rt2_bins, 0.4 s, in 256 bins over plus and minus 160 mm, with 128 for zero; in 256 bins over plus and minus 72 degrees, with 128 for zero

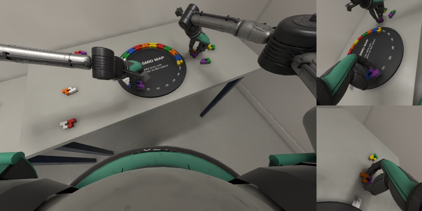R 644 -231 19, 0 0 -100, 37 -93 0, 25, tips 15 27 124, 23 66 126, 7 66 125, -10 42 56, -22 41 51. L 416 70 51, 0 1 -100, -93 37 0, 25, tips 15 -27 124, 24 -66 125, 7 -67 125, -10 -43 56, -22 -42 51. Base. Head -2 58. Camera 106 -3 449, 45 -2 -90, -4 -100 0

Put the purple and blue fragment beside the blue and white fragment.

0 128 128 128 128 128 128 229 128 128 128 128 128 128 128 128 128 128 128 128 128 128 128 128 129 123 128 128 128 229 128 128 128 128 128 128 128 128 128 128 128 128 128 128 128 128 128 128 128 128
